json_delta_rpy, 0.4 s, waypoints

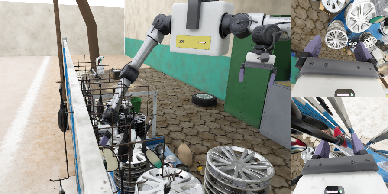R 573 -259 991, 78 23 -59, 9 -96 -25, 62. L 328 398 1396, 8 -2 -100, 11 -99 3, 94. Base. Camera 1259 571 1584, -76 -58 -30, -61 79 2

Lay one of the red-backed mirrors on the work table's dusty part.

{"right": {"position": {"x": 14.3, "y": 5.1, "z": -13.0}, "rotation": {"roll": -0.4, "pitch": 0.3, "yaw": -0.5}}, "left": {"position": {"x": -0.2, "y": 0.0, "z": 0.0}}, "base": {"forward": 0.0, "left": -0.1, "turn_left": 0.0}}
